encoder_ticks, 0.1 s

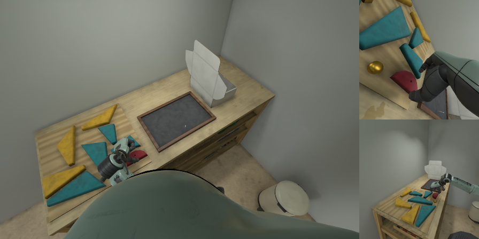R joints -32 -6 119 -30 -80 4, 492 132 70, 11 -40 -91, 96 28 0, 47, tips 20 11 149, 20 101 150, 8 52 90, -13 48 80. Torso joints 747. Base. Camera 101 -19 856, 56 -15 -82, -27 -96 0
1678,1976,3399,1708,1133,2099,47,20,11,149,20,101,150,8,52,90,-13,48,80,747,0,0,2048

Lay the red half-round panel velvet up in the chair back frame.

1680,1978,3395,1708,1136,2099,47,20,10,149,20,101,150,8,52,90,-14,48,80,747,0,0,2048
